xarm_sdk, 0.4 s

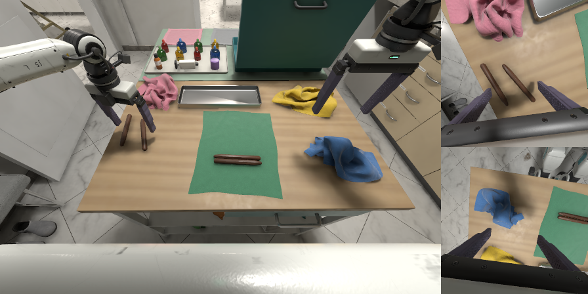R 491 -337 996, 0 0 -100, 0 100 0, 128. L 542 307 874, 0 0 -100, -23 -97 0, 128. Base. Head 0 55. Camera 142 0 1308, 57 0 -82, 0 -100 0
right.set_servo_cartesian([490.6, -337.5, 996.2, 180.0, 0.0, 180.0])
right.set_gripper_position(850)
left.set_servo_cartesian([542.4, 306.6, 873.8, 179.8, 0.2, -13.3])
left.set_gripper_position(848)
base.move(0.0, 0.0, 0.0)
head.move(-0.1, 55.1)

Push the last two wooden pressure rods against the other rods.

right.set_servo_cartesian([490.6, -337.5, 996.0, 180.0, 0.0, 180.0])
left.set_servo_cartesian([550.1, 322.6, 856.1, 180.2, -0.1, -10.4])
base.move(0.2, 0.0, 0.0)
